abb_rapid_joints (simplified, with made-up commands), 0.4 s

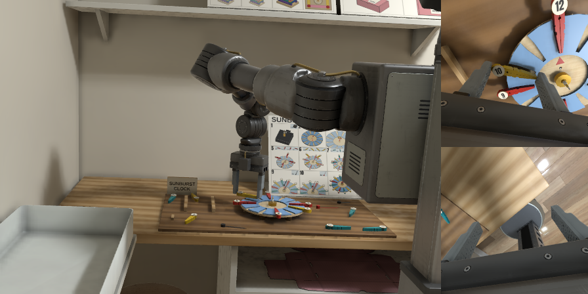R joints 134 43 -118 132 -72 26 -154, 403 -284 258, 0 0 -100, -50 -87 0, 110. L joints 103 36 -125 91 -62 10 -67, 557 334 59, 0 0 -100, -51 -86 0, 71. Torso joints 708. Camera -963 526 488, 98 -6 -19, -6 -100 5
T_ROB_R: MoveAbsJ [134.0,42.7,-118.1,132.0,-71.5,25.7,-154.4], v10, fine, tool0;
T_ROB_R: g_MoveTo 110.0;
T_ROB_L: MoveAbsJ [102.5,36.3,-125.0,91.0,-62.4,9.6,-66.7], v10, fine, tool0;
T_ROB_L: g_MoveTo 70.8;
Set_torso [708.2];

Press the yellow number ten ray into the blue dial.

T_ROB_L: MoveAbsJ [101.8,36.3,-125.1,90.6,-61.9,9.2,-66.7], v10, fine, tool0;
T_ROB_L: g_MoveTo 61.0;
